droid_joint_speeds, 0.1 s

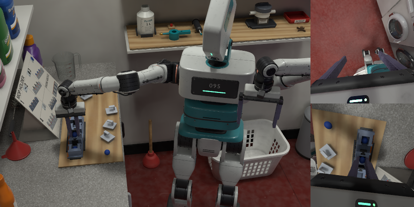R joints 113 15 103 91 67 71 62, 291 -626 63, 0 0 -100, 31 -95 0, 23. L joints 145 44 -106 113 -46 97 -114, 326 181 282, 0 0 -100, 0 -100 0, 128. Torso joints 384. Base. Camera 1597 22 1312, -78 -15 -61, -19 98 -1

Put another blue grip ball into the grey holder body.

[-0.01, 0.00, 0.01, 0.00, 0.01, -0.01, 0.00, 0.70, 0.00, 0.00, 0.00, 0.00, 0.00, 0.00, 0.00, 0.00, 0.000, 0.000, 0.000, 0.00]
